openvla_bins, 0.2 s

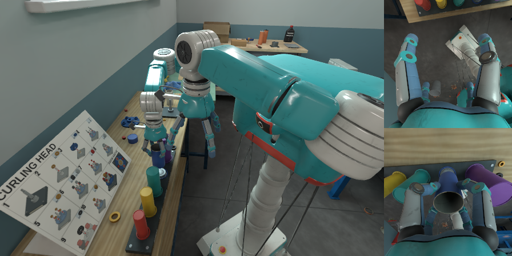R -136 90 773, -2 82 57, 81 -32 50, 44, tips 0 -28 123, 29 0 123, 0 30 123, -29 0 123. L 8 23 507, -1 82 57, -53 -49 69, 126, tips 0 73 123, 73 0 123, 0 -73 123, -73 0 123. Base. Camera 663, 2 -82 -57

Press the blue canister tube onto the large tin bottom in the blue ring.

133 137 131 128 125 126 59 128 128 128 128 128 128 128 128 128 128 128 129 128 128 128 128 128 128 255 128 128 128 128 128 128 128 128 128 128 128 128 128 128 128
